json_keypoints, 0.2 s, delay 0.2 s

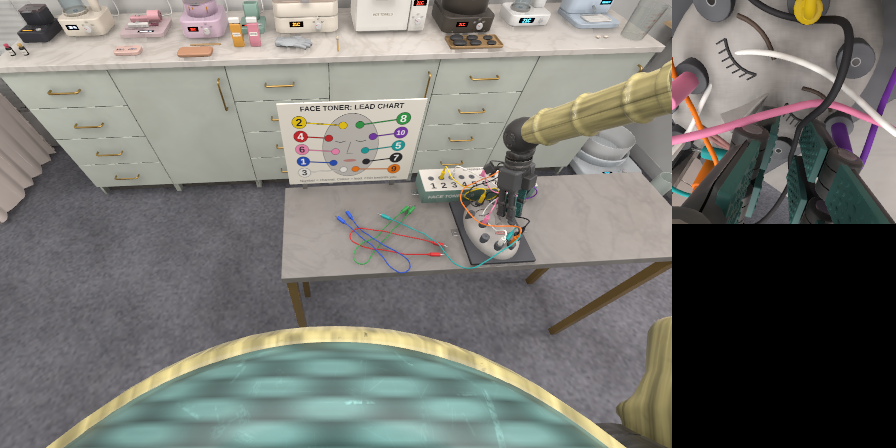R 710 -508 88, -28 -18 -94, 55 -84 -1, 18. Base. Camera 124 -1 808, 60 0 -80, 0 -100 0
{"arm": {"points": [743.5, -486.7, 201.2, 699.2, -492.2, 88.2, 720.1, -523.9, 88.0]}, "base": [0.0, 0.0, 0.000]}

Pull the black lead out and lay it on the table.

{"arm": {"points": [743.4, -485.8, 207.9, 699.0, -491.5, 95.0, 719.8, -523.3, 94.7]}}
